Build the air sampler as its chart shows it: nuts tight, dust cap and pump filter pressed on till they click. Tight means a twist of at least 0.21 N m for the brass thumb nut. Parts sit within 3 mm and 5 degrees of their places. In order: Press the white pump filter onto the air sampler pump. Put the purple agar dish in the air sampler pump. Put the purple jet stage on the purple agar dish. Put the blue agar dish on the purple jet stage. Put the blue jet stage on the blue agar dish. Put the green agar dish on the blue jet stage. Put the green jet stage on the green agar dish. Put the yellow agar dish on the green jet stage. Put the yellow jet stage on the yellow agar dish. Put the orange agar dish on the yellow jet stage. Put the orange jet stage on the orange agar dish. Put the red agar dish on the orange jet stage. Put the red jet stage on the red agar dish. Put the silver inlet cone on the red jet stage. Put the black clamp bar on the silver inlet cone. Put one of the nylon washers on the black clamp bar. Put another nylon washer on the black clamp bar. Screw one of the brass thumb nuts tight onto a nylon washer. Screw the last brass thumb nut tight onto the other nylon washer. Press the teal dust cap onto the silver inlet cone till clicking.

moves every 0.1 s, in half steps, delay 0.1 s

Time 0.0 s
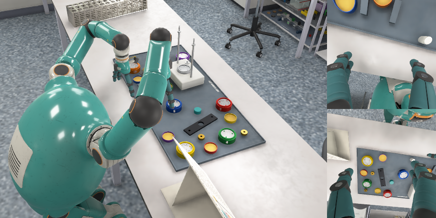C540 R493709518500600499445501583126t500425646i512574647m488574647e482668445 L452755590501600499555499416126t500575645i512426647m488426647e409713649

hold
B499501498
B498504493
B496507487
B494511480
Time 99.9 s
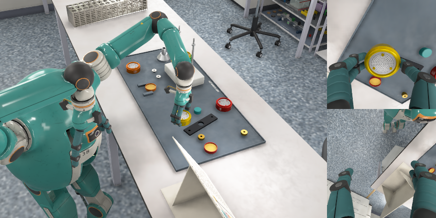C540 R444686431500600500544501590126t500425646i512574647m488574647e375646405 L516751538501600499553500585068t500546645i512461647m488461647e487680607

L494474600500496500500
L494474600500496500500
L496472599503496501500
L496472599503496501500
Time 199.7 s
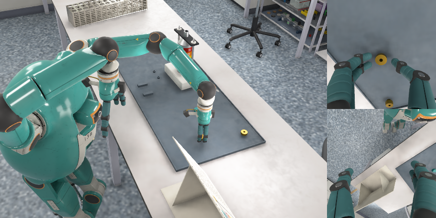C540 R456686461500600499521501598126t500425646i512574647m488574647e396646419 L538769522501600500508500600044t500531645i512470647m488470647e490691577

L500512500
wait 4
L501502502
hold
hold
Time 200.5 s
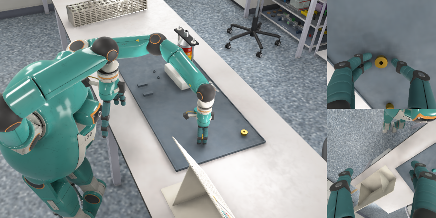C540 R456686461500600499521501598126t500425646i512574647m488574647e396646419 L538771522501600500508500600044t500531645i512470647m488470647e490691577

L501502502500502500500t500492500i500509500m500509500
Lt500489500i500512500m500512500
Lt500489500i500512500m500513500
L501504502501498502500t500488500i500512499m500514499
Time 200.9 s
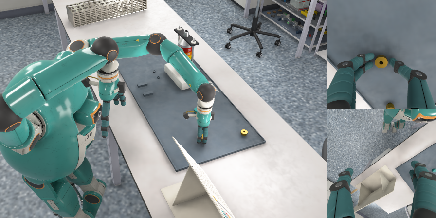C540 R456686461500600499521501598126t500425646i512574647m488574647e396646419 L538771522501600499509500600027t500522645i512480647m488477647e490691577

Lt500498500i500502500m500504499
Lt500496498i500503498m500505498
Lt500492496i500508497m500506497
Lt500489495i500510496m500508497
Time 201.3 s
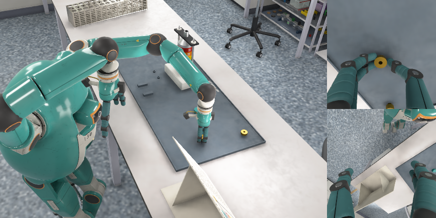C540 R456687461500600499521501598126t500425646i512574647m488574647e396646419 L538771522501600500508500600020t500519645i512482646m488481646e490692577

Lt500489496i500511497m500509498
L499498503m500508498
L499488506
L497474511
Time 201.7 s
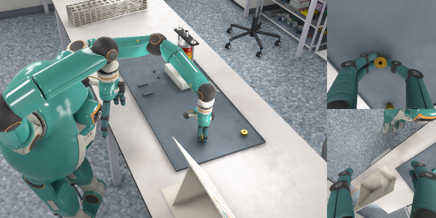C540 R456686461500600499521501598126t500425646i512574647m488574647e396646419 L538770523501600500508500600019t500518644i512483646m488482646e490691578

L493456523500496500500
L487446536500494500500
L485442554500492500500
L480444569500488500500
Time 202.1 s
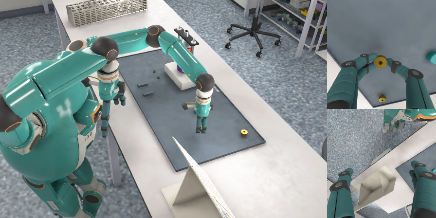C540 R456686461500600499521501598126t500425646i512574647m488574647e396646418 L535759531501600500503500600019t500518644i512483646m488482646e488683587

L474448580500486500500e472452576
L475450584501488502500
L476450586501488502500
L474450587501486502500
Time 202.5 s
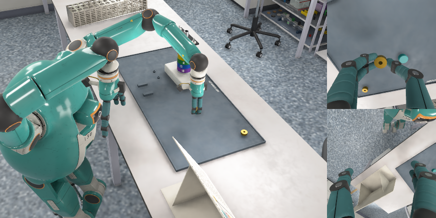C540 R456686461500600499521501598126t500425646i512574647m488574647e396646418 L530748549501600500493500600019t500518644i512483646m488482646e481674604

L474450587501486502500
L477452588500486500500
L479452587500486500500
L479450587501486502500
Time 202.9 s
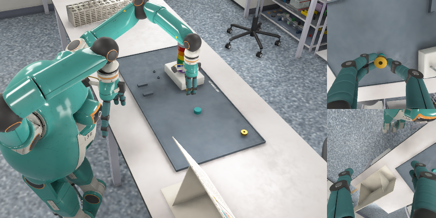C540 R456686461500600499521501598126t500425646i512574647m488574647e396646418 L525737569501600500483500598019t500518644i512483646m488482646e470670621

L479450587501486502500
L480450585501486502500
L481450587501486502500e451494542
L483450586500486500500
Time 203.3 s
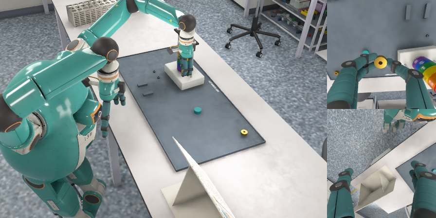C540 R456686461500600499521501598126t500425646i512574647m488574647e396646418 L520726588501600500472500596019t500518644i512483646m488482646e459669633

L483450586500486500500
L486450587501486502500
L489446587501486502500
L489446587501486502500
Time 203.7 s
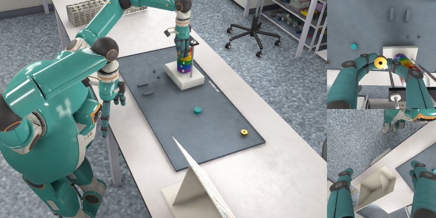C540 R456686461500600499521501598126t500425646i512574647m488574647e396646419 L517715607501600500462501592019t500518644i512483646m488482646e450670640

L489448587501486502500
L492448585502486499500
L495450583502486499500
L499454581501486502500
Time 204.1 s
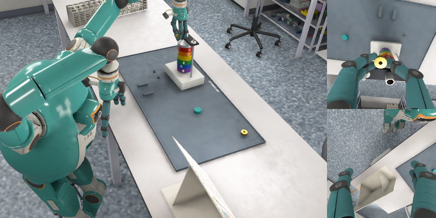C540 R456686461500600499521501598126t500425646i512574647m488574647e396646419 L515703626501600500452501588019t500518644i512483646m488482646e446671643

L507466578501484502500
L516478575503484501500e512488485
L522490576503482501500e521486480
L525498574502482499500
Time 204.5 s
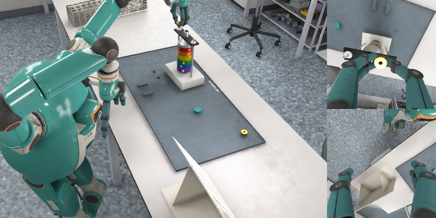C540 R456686461500600499521501598126t500425646i512574647m488574647e396646419 L518698644500600500441500581019t500518644i512483646m488482646e449669640

L521506560500484500500
L515510540500490500500
L510508520502494499500i500511496m500507498
hold
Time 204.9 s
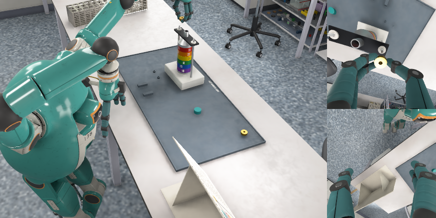C540 R456686461500600499521501598126t500425646i512574647m488574647e396646419 L521699653500600499434500575019t500518644i512483646m488482646e454669637

L500500500
hold
L499500498
L490502492
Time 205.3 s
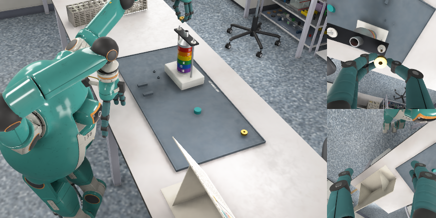C540 R456686461500600499521501598126t500425646i512574647m488574647e396646419 L521699653500600500434500575019t500518644i512483646m488482646e453669637

L482506486
L483510487
L487516491
L495516496
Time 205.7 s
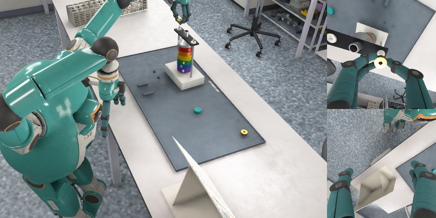C540 R456686461500600499521501598126t500425646i512574647m488574647e396646419 L518701651500600500434500575019t500518644i512483646m488482646e448671642

L499512498500500500500
L499510498
L498512501
L500514500
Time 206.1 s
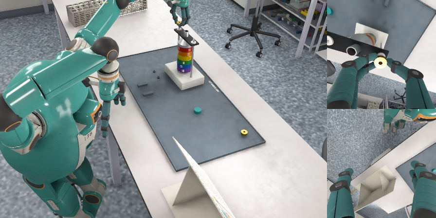C540 R456686461500600499521501598126t500425646i512574647m488574647e396646419 L518704651500600500434500575019t500518644i512483646m488482646e447672643

L500514500
L500512500
L500510500
hold
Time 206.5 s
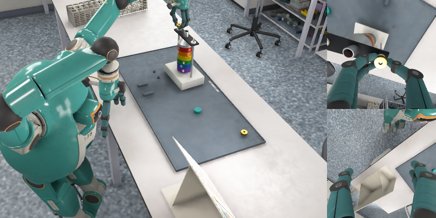C540 R456686461500600499521501598126t500425646i512574647m488574647e396646419 L518707651500600500434500575019t500518645i512483646m488482646e447673644

hold
L501502502502524499500t500486495i500513495m500509497
L501500502502552499500t500479491i500518492m500515495
L502500503502580499500t500477489i500520491m500516494
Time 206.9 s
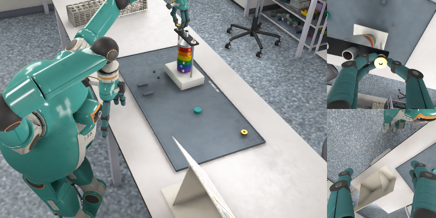C540 R456686461500600499521501598126t500425646i512574647m488574647e396646419 L518707651501600501450500586018t500518645i512484646m488483646e447673644

L502500503500602500500t500477489m500516494
L502500503500612500500i500521491
L501500502500614500500e499496498
L501500502500614500500
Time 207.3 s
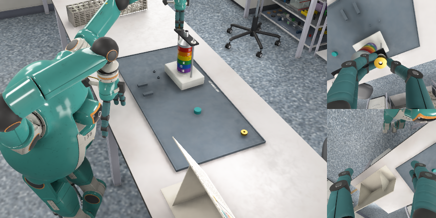C540 R456686461500600499521501598126t500425646i512574647m488574647e396646419 L518707651501600501528499596017t500518644i512484646m488483646e447673644

L503500501500614500500
L503500501502614499500
L503500501502614499500
L503500501500616500500
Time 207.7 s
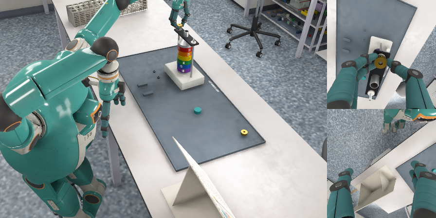C540 R456686461500600499521501598126t500425646i512574647m488574647e396646419 L519707651501600501591499541017t500517644i512484646m488483646e447674644

L500500500500616500500e499496498
L500500500502614499500
L500500500502614499500
L500500500500614500500
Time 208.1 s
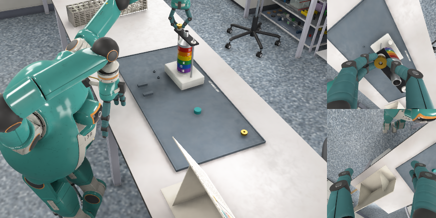C540 R456686461500600499521501598126t500425646i512574647m488574647e396646418 L519707650501600501590499457017t500518644i512484646m488483646e447674644

L500500500500614500500
L500500500500614500500
L498500501500614500500
L498500501500614500500e496496500
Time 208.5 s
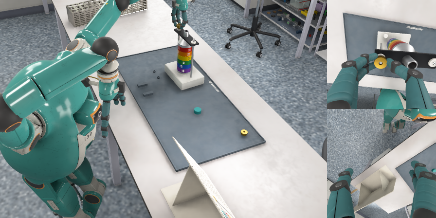C540 R456686461500600499521501598126t500425646i512574647m488574647e396646418 L519707650501600501526500403017t500518644i512484646m488483646e447674644

L498500501500614500500
L498500501500614500500
L499500503500606500500
L499500503500566500500
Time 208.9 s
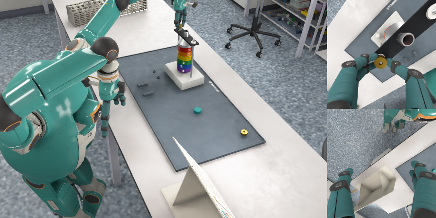C540 R456686461500600499521501598126t500425646i512574647m488574647e396646419 L518707650501600501446501416017t500518644i512484646m488483646e447674645

L499500503500524500500
hold
hold
L501500502t500482492i500515493m500512496
L500500500500496500500t500494498i500505498m500504499
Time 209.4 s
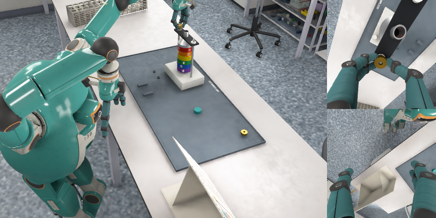C540 R456686461500600499521501598126t500425646i512574647m488574647e396646419 L518707650501600501437501423017t500518644i512484646m488483646e447674645

L500500500500488500500t500501500i500499500m500499500
L501500502500476500500t500502500i500498500m500498500
L503500501500440500500t500503500i500497500m500497500
L502500499500406500500t500503500i500496500m500496500
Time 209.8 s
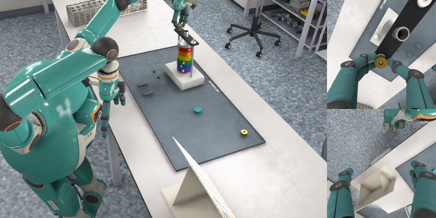C540 R456686461500600499521501598126t500425646i512574647m488574647e396646419 L518707650501600501457501410023t500521645i512482646m488481646e447674645

L502500499500392500500t500506500i500493500m500495500e501496497
L503502501500388500500t500504500m500495500
L503500501499388498500
L501500502499388498500
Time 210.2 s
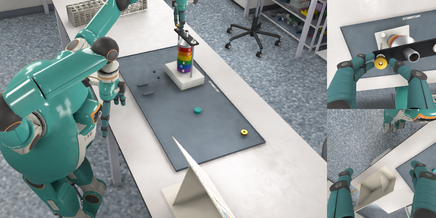C540 R456686461500600499521501598126t500425646i512574647m488574647e396646419 L519707650501600501538500407033t500526645i512475646m488475647e447674644

L501500502500388500500e501496497
L501500502500388500500
L501500502500388500500
L499500503500388500500t500501500
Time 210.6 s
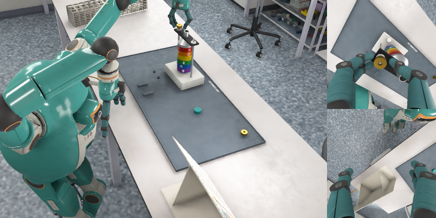C540 R456686461500600499521501598126t500425646i512574647m488574647e396646419 L519707651501600501594499467034t500526645i512475646m488475647e448674644

L499500503499388498500
L499500503499388498500e497494499
L498500501500388500500
L499498498500388500500
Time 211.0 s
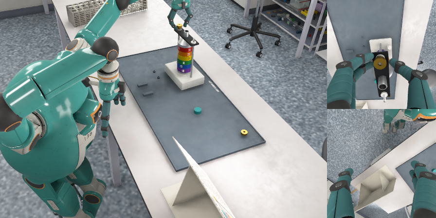C540 R456686461500600499521501598126t500425646i512574647m488574647e396646419 L519707651502600501587498549035t500527645i512475646m488475647e447673644

L498500501500388500500
L498502501500388500500
L498502501499390498500
L497500499499388498500e496494500
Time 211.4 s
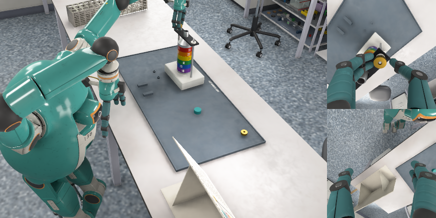C540 R456686461500600499521501598126t500425646i512574647m488574647e396646419 L519707651501600501521498598035t500527645i512475646m488475647e447674644

L497498499498388501500
L499498498498388501500
L499502498500388500500
L499502498500388500500
